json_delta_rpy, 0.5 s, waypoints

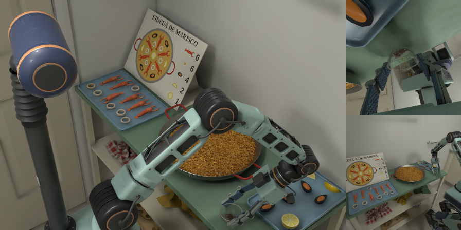R 381 -87 817, -61 35 -71, -50 -87 0, 70. Base. Camera -303 -703 1898, 47 63 -61, 80 -60 0

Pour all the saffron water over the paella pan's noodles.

{"arm": {"position": {"x": 0.0, "y": 0.0, "z": -1.0}, "grip": 0.64}, "base": {"forward": 0.0, "left": 0.1, "turn_left": 0.0}}
